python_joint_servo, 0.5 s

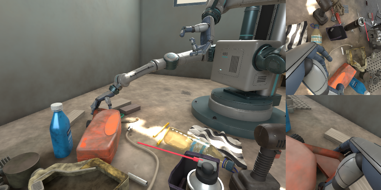R joints 82 13 61 25 -57 -30 42, 807 -166 48, 15 37 -92, 96 -29 4, 79, tips 17 1 123, 20 97 121, 3 93 123, -13 93 119, -28 92 103. L joints 154 48 59 118 -51 -102 -112, 518 170 422, 91 -11 -39, 29 -50 82, 37, tips 15 -9 114, 15 -86 115, 7 -37 87, -9 -32 78, -18 -32 70. Torso joints 15. Camera 841 661 426, -30 -90 -32, -95 31 2
right.servo_j([1.432, 0.223, 1.065, 0.434, -0.996, -0.518, 0.725])
right.gripper.move(0.079)
right.move_thumb(0.017, 0.001, 0.123)
right.move_index(0.020, 0.097, 0.121)
right.move_middle(0.003, 0.093, 0.123)
right.move_ring(-0.013, 0.093, 0.119)
right.move_little(-0.028, 0.092, 0.103)
left.servo_j([2.685, 0.830, 1.025, 2.068, -0.885, -1.774, -1.962])
left.gripper.move(0.037)
left.move_thumb(0.015, -0.009, 0.114)
left.move_index(0.015, -0.086, 0.115)
left.move_middle(0.007, -0.037, 0.087)
left.move_ring(-0.009, -0.032, 0.078)
left.move_little(-0.018, -0.032, 0.070)
torso.move(0.015)

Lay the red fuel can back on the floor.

right.servo_j([1.435, 0.230, 1.050, 0.450, -1.002, -0.498, 0.741])
right.gripper.move(0.063)
right.move_thumb(0.011, 0.016, 0.123)
right.move_index(0.020, 0.091, 0.122)
right.move_middle(0.005, 0.085, 0.123)
right.move_ring(-0.013, 0.092, 0.119)
left.move_thumb(0.016, -0.008, 0.114)
left.move_middle(0.006, -0.036, 0.086)
left.move_ring(-0.009, -0.031, 0.077)
